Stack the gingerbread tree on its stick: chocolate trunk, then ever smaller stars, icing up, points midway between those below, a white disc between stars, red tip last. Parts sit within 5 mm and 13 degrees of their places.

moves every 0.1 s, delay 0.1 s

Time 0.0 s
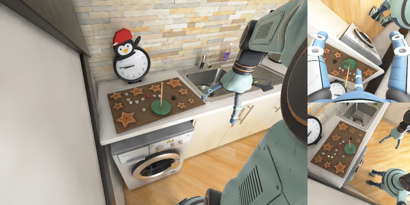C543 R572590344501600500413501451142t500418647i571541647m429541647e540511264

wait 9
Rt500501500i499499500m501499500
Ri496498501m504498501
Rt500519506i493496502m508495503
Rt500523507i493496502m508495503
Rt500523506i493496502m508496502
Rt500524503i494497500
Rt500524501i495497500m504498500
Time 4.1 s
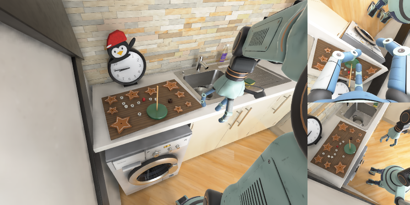C543 R563595344496600502410497458053t500499643i545526647m456525646e539511262

R487527544502513508500
R486528546503514508500
R485528546504515508500
R486528545504515508500
R486528546503514509500
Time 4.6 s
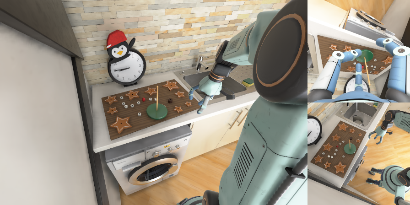C543 R555610368483598509403485482053t500499643i545526647m456525646e545515285

R486528547503514509500
R486528546503514508500
R485528545504514508500
R486528545504515508500
R486528546503515509500
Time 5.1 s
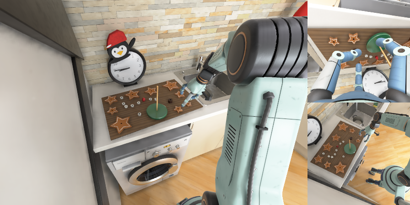C543 R547626393472594519405470507053t500499643i545526647m456525646e549525306

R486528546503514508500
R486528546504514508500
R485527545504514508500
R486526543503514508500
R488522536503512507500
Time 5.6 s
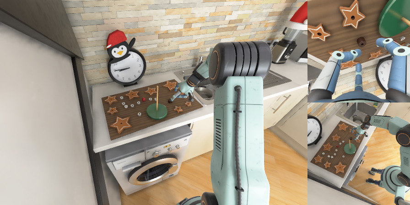C543 R538641418465588531415456529053t500499643i545526647m456525646e550540325

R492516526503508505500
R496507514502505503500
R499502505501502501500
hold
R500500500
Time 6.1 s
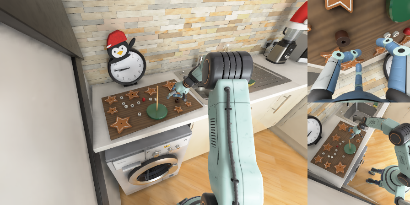C543 R536645425463586536420451534053t500499643i545526647m456525646e549545329

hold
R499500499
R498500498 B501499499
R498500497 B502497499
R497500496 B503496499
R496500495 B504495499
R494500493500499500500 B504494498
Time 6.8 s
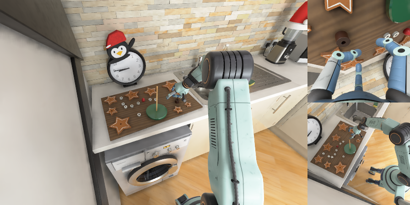C543 R535645424463586536420451534053t500499643i545526647m456525646e549544328

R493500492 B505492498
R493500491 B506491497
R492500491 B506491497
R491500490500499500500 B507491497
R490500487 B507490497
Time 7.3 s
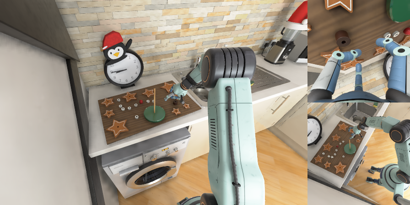C543 R531645419463586535419451534053t500499643i545526647m456525646e547541325

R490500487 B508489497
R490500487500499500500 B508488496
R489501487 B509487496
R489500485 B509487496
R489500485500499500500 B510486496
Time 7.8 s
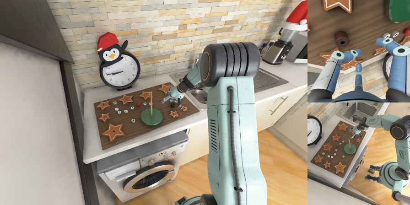C543 R526645412462586535419451532053t500499643i545526647m456525646e544537322

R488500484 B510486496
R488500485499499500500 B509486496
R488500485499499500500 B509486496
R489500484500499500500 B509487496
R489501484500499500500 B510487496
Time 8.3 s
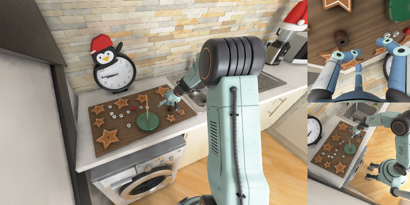C543 R519645403462586534418451531053t500499643i545526647m456525646e541532317

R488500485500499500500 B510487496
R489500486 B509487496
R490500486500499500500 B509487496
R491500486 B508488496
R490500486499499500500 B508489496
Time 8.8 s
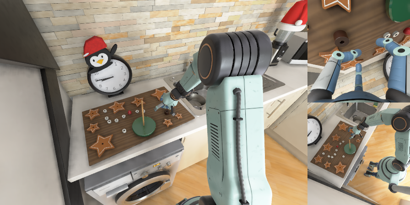C543 R513645395462586534418451530053t500499643i545526647m456525646e539529312

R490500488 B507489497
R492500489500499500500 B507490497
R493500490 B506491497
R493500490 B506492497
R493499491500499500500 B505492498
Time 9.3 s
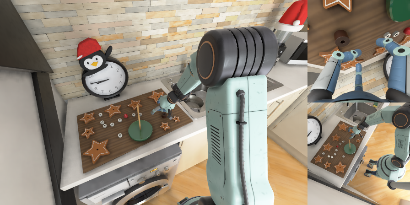C543 R509645389461586533417451529053t500499643i545526647m456525646e537527308

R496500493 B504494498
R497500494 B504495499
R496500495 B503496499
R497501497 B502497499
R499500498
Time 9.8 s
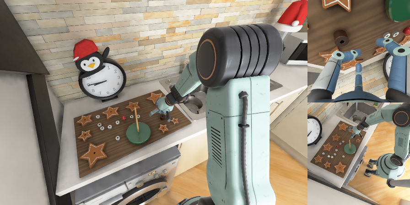C543 R506645385461586533417451528053t500499643i545526647m456525646e536526306

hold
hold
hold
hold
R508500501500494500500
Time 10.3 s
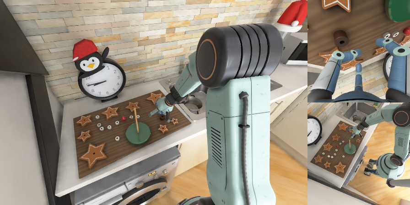C543 R506645385461586533417452528053t500499643i545526647m456525646e536526306

R515500503500487500500
R519500504500484500500
R519500504500484500500
R518499504500485500500
R516500503500486500500
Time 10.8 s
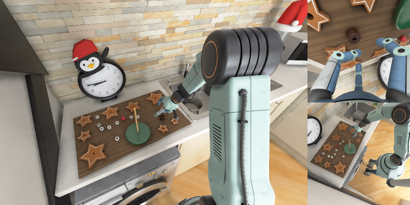C543 R514645386454586522413452507053t500499643i545526647m456525646e542529311

R510500502500491500500
hold
hold
hold
R499507500
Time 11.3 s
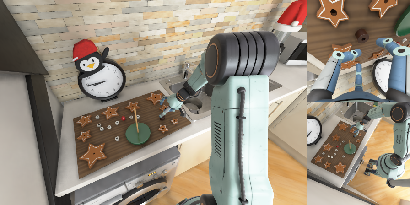C543 R518645387452586517413452498053t500499643i545526647m456525646e543530313

R498514500501501501500
R498517501
R499516500500500500500
R500513500
R501509500
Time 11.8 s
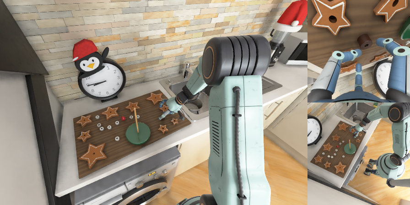C543 R517652387451586518413451498053t500499643i545526647m456525646e543533318

R500504500
R500501500
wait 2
Ri494497500
hold
Ri494497500
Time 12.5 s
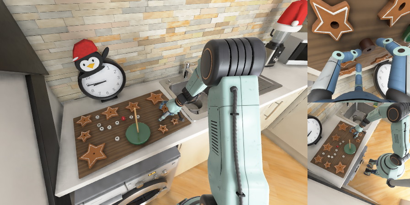C543 R517654387452586518413451498052t500499643i545526647m456525646e543534318

Ri495497500
Ri495497500
hold
Ri495497500
Rt500498501
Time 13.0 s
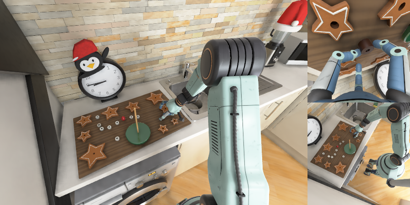C543 R517654387452586518413451498047t500499643i538522647m456525646e543534318

Rt500498502
hold
hold
R500496500
R500490499
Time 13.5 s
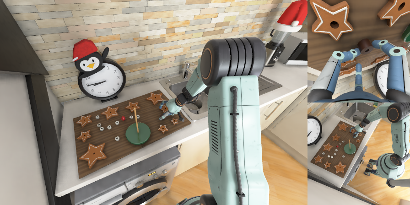C543 R517654387452586518413451498048t500497645i537521647m456525646e543534318

R497479498500499500500
R493469495500496500500
R486462490500492500500
R480460485500489500500
R476460484500487500500
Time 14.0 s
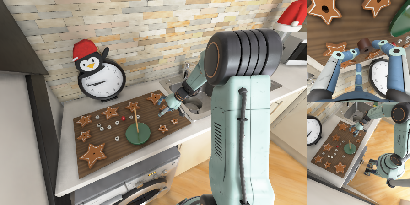C543 R513639383450586514413451491048t500496645i536521647m456525646e541526307

R475458483500487500500
R475458483500487500500
R476459483499487500500
R476460484499486501500
R475459484500486501500
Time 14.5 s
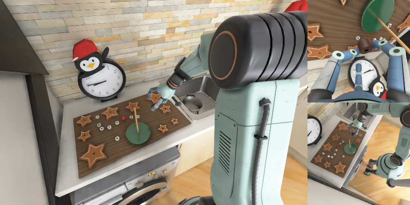C543 R499616374449586502418452470048t500496645i536521647m456525646e538520295

R475458484500487500500
R475460483499487500500
R472468481499485501500
R470480480500485501500
R474495483500487500500
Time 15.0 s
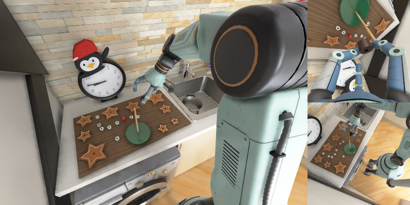C543 R487597365450586490427452452048t500496645i536521647m456525646e536517290

R481507488500491500500
R490508494499495501500
hold
hold
hold
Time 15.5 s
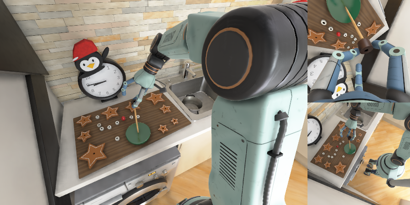C543 R478597359452586482435451442048t500496645i536521647m456525646e534518290

R500501500
R499503499501500500500
R498505497504500501500
R497506497504500501500
R498506498
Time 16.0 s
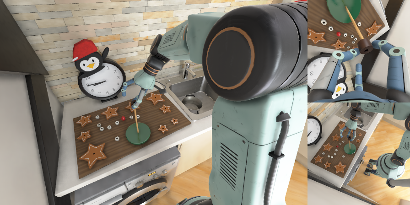C543 R477599358451586485435452441048t500496645i536521647m456525646e534517288

R499507500
R500508500
R500510500
R500514500
R500521500
